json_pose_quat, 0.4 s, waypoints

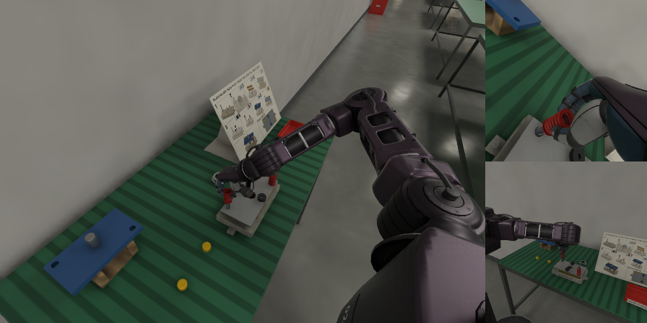R 439 -284 927, 1 0 -100, 100 -6 1, 19, tips 13 23 104, 20 54 104, 5 56 104, -8 34 49, -18 34 44. Base. Camera 231 115 1493, 28 -67 -69, -90 -43 5
{"arm": {"position": [0.439, -0.284, 0.927], "rotation": [0.001, 0.727, 0.687, 0.004], "gripper": 0.019, "thumb": [0.013, 0.023, 0.104], "index": [0.020, 0.054, 0.104], "middle": [0.005, 0.056, 0.104], "ring": [-0.008, 0.034, 0.049], "little": [-0.018, 0.034, 0.044]}, "base": [0.000, 0.000, 0.000]}

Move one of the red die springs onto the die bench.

{"arm": {"position": [0.463, -0.282, 0.980], "gripper": 0.004, "thumb": [0.013, 0.036, 0.100], "index": [0.019, 0.050, 0.103], "middle": [0.005, 0.050, 0.102], "ring": [-0.009, 0.035, 0.047], "little": [-0.018, 0.035, 0.043]}}
